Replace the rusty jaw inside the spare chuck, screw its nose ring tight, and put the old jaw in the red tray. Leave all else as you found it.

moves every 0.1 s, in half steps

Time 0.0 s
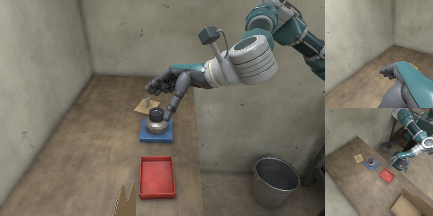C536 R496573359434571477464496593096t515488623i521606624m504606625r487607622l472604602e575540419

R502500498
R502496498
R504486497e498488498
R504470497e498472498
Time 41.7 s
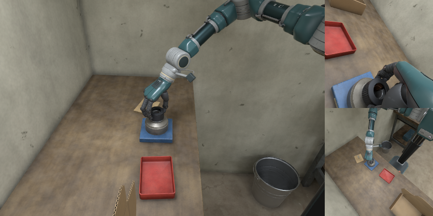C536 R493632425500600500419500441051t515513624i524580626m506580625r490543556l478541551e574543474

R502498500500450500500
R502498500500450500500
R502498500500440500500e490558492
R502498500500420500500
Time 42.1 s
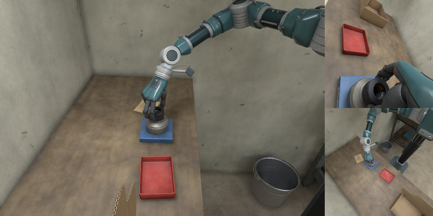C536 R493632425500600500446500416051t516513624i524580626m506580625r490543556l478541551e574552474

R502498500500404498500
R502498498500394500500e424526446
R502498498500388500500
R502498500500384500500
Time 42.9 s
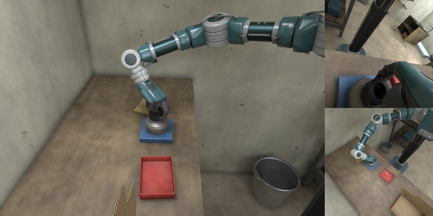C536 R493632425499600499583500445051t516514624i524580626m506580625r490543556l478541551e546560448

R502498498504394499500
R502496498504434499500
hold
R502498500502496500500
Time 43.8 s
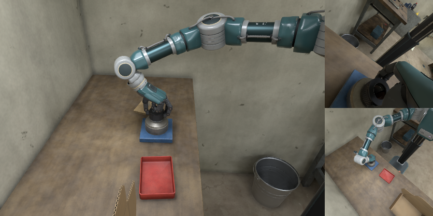C536 R493632425500600500600500491052t515513624i524580626m506580625r490543556l478541551e542558441

R504498497500510500500t500499500i500501500m500501500
R502498498500546500500t500498500i500502500m500502500
R502498498500584500500t500498500i500502500m500502500e522512530
R504500501502608500500t500496500i500504500m500504500r500499502l500499501
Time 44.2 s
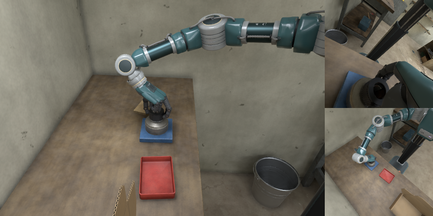C536 R492632425500600500592500461057t515511624i524583626m506583625r490543556l478541551e544560444

R504498499502614500500r500499504l500499503e549502568
R504498499500616500500t500498500i499502500m500502500
R504496497500616502500r500499506l501499506
R504498497500616502500l500500504e586488580
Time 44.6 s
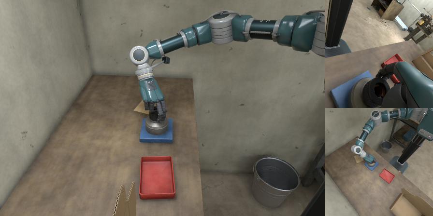C536 R493632426501600501535501406063t515508624i524586626m506586625r490541560l478540554e557560460

R504496497498616502500t500501500r500499505l500500503
R502498498498612502500r500499503l500500502
R502498498500606502500r500500502e566470546
R501498496500590502500r500500501
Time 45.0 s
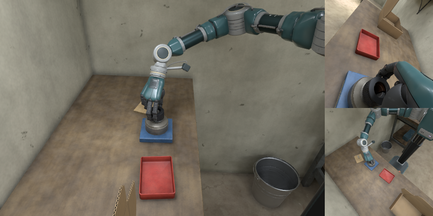C536 R493632426501600501457501410062t515508624i524586626m506586625r490540565l478540558e572555473

R503496495498570502500l501500501e526468517
R503498495500556502500
R502498498500554500500
R504500497500552500500l500499501
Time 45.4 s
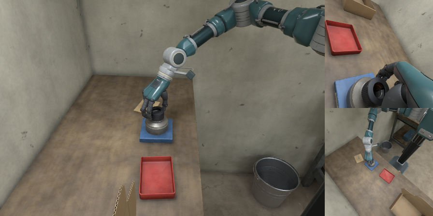C536 R493632426500600500422501437062t515508624i524586626m506586625r490540566l479540559e576548475

R505498497500552500500e507498507
R505498495500552500500
R504500497500552500500
R501498496500554500500
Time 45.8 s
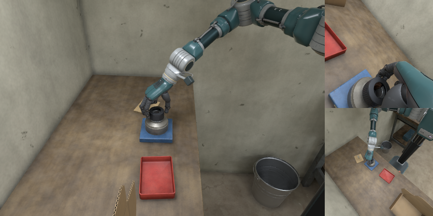C536 R493632425501600500405501470062t515508624i524586626m506586625r490540566l479539560e578548476

R502498498502566500500
R500498498502580502500
R500500498502592502500e456514476
R499500496502604500500
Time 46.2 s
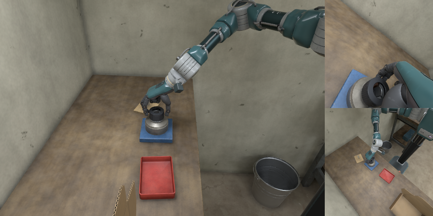C536 R493632426500600499403500524062t515508624i524586626m506586625r490540566l479539560e573552474

R501498496502612500500
R502498498502616500500e423518442
R504498497502616500500
R504498497502616498500
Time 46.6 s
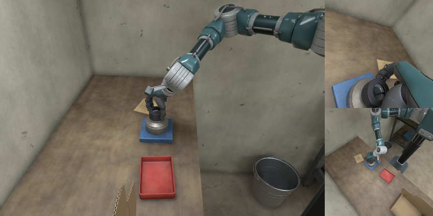C536 R492632425499600499450500587062t515508624i524586626m506586625r490540566l479539560e558556462

R504500497502616498500e437528431
R504500497502616498500
R503500495502616498500
R503500495499614496500e462516444
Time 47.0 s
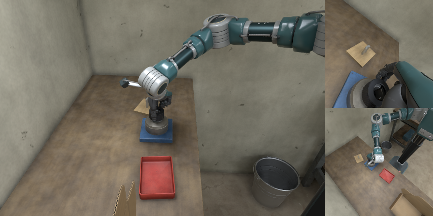C536 R492632425499600500530500595062t515508624i524586626m506586625r490540566l479539560e548562450

R504498497500594498500e469494457
R502496498502550500500
hold
hold
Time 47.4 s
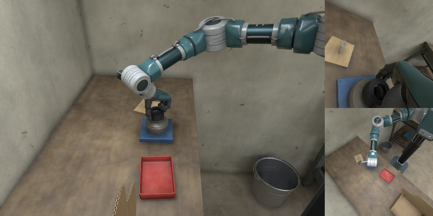C536 R493632425500600500567500574062t515508624i524586626m506586625r490540566l479539560e544562444

R502498500500500500500
hold
hold
Rt500505500i500496500m500495500
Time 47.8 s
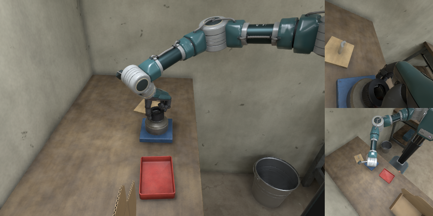C536 R493632425500600500567500574062t515508624i524586626m506586625r490540566l479539560e544562444

R502498498500498500500i500491500e495490495
Rt500505500i500496500m500495500e495484495
R502498498t500499500i500496500m500495500
R504498497500498500500t501506500m500497500l500500499
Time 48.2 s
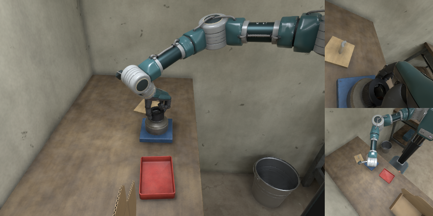C536 R493632425500600500567500575055t515511624i524581626m506581625r490540566l479539560e543559444

Rt501520497i499490498m500491498r500500498l500500498
R502498498500498500500t502533493i499485497m500486496r500500497l501500497
R502498498500490500500t502535492i499484497m500484496
R504498497500456502500i499482497m500483496r500500497l501501497e507484515
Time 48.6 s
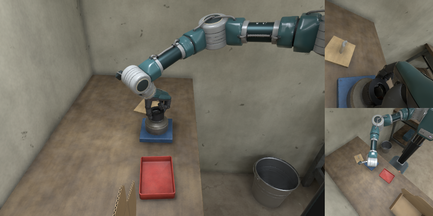C536 R493632425501600500564500577051t516513624i524579625m506580625r490540563l479539557e544559444

R504498499498418502500t501531493i498483497m500484496r500500497
R504498499498394500500t501528495i498485498m500486497l501500498
R502498500500386500500t501524495i499488498m500488497r500500497l500500498e535466550
R504498499500386500500t500521497i499489499m500490498l500500498
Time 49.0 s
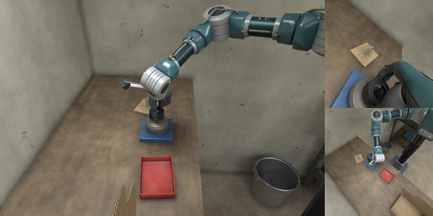C536 R492632425500600500501500600051t516513625i524579625m506579625r490540560l479539555e549553452

R504496499500386500500t500519497i499491499m500492498r500501497l500500498
R502496500500384500500t499517497i499492499l500501498
R504496499498384500500t499516498m500493499
R504496499498386500500t498517498r499501498
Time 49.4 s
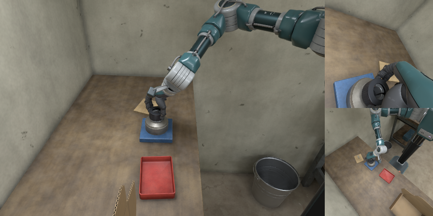C536 R492632425501600500427500569052t516512624i524579625m506579625r491541558l479540552e561550466

R504496499498386500500t498520497i499490499m500491498l500501499e574486554
R504496499498394500500t498521497i499489499m500490498r499501499
R504496499498402500500r500502499l500501499
R502496500498416500500m500489498
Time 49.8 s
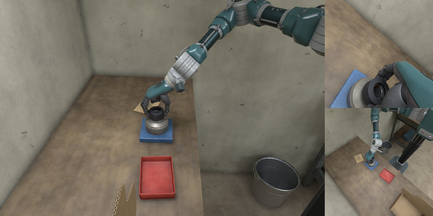C536 R493632425501600501400501499052t516514625i524580626m506581625r490542556l478541551e574547474

R502496500496436501500e511472504
R502496500498450500500t499519497
R502496500498454500500
R502496500500456500500e500498500
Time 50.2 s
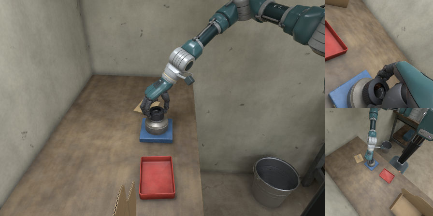C536 R493632425500600500409500459052t515514624i524580626m506581625r490543556l478542551e575542475

R500496500500454500500
R500494500500452500500
R500494500498450498500
R500494500498448498500
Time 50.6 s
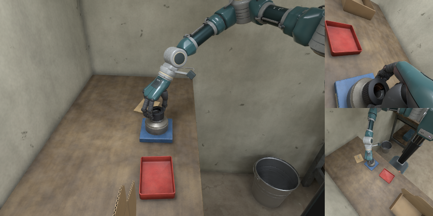C536 R493632425500600501428500431052t515514625i524580626m507581626r490543556l478542551e575547475

R500494500500442500500e493550493
R502494500500426500500
R502492500498410500500
R500492498498398498500e431524451
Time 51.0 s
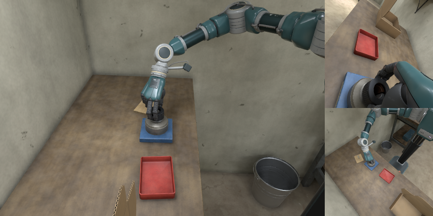C536 R493632425500600501472500404052t515514624i524580626m506581626r490543556l478542551e570555472

R500492498500390498500e411518433
R500492498500386500500e406514421
R502494498500384500500e413514416
R502494498500384498500t502518497
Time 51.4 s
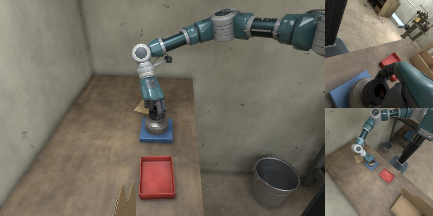C536 R493631426499600500549501413052t514514624i524580626m507581626r490543556l478542551e554558458

R502494498500384498500e429504410
R503494495502384498500
R503494495502388500500
R503494495502422498500i498491498m500490497e473492457
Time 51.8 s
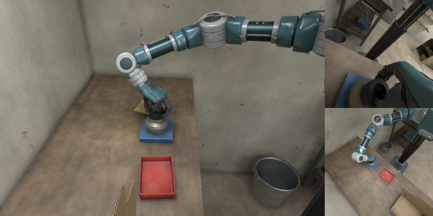C536 R493631425499600500597501477052t515513624i524579626m507580626r490543556l478542551e543558443

R504494497502466498500
Ri499491499
Rt502522497i499490499
Rt502523497i499489499m499489498
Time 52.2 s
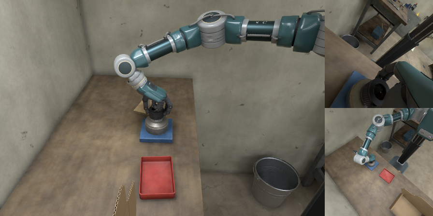C536 R493630426500600500600500492052t515512624i524579625m507580625r490543556l478542551e542557441

R505482495500508500500t502523496
R507464496500516500500
R508446500500526500500t501522496
R511442506500532500500
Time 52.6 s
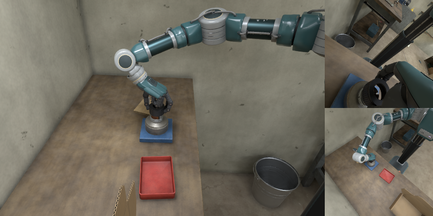C536 R493625425500600500598500482051t515513624i524579626m506580625r490543556l478542551e543554444

R523454522500536500500t501521497i499489499
R541476543500536500500e547486562
R555492558500536500500e557492570
R562498563500536500500t501520497i499490498m500490497e565496570
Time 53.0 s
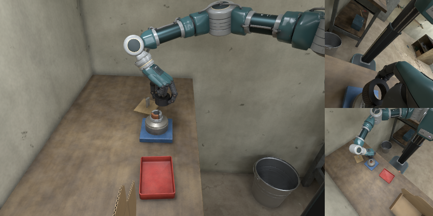C536 R500619434500600500590500457052t515513624i524579626m506580625r490543556l478542551e553551457

R562502565500536500500e570496565
R562502563500536500500
R559508559500536500500i499490499
R554518554500536500500t501522497
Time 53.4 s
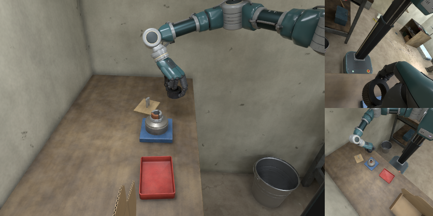C536 R512620447500600500576500435052t515513624i524579625m506580625r490543556l478542551e568550470

R542540545500536500500i499489499m500489498
R531566530500536498500
R517586515500532498500
R507594505500528500500e497530495
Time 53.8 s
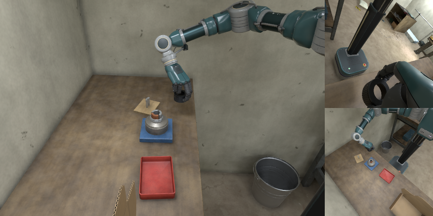C536 R519633455501600500557499418052t515513625i524579626m506580625r490543556l478542551e576555475

R504590499502522502500
R504578497502518502500
R504558497500512502500
R504538499
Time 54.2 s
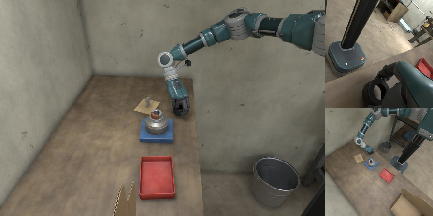C536 R519650455501600500546500411052t515513625i524579626m506580625r490543556l478542551e574562473

R502518498t501521497i499490499m501490498
hold
hold
hold
